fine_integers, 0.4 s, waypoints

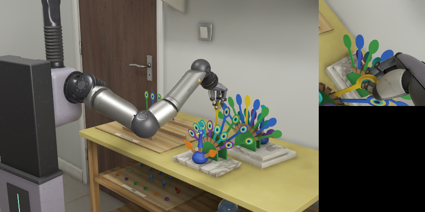R 403 -497 220, 12 -3 -99, 98 -15 12, 0, tips 13 35 103, 20 44 105, 5 44 104, -9 37 46. Base. Camera -975 -1233 660, 78 57 -27, 59 -81 -1
40327,-49720,22023,23124,19766,1052,0,1297,3500,10300,1962,4379,10491,507,4358,10417,-891,3654,4640,0,0,0

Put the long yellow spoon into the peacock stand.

40206,-49692,20781,23127,19773,1059,52,1550,6698,8208,1467,2482,9504,356,2677,9318,-889,3658,4632,0,2,0
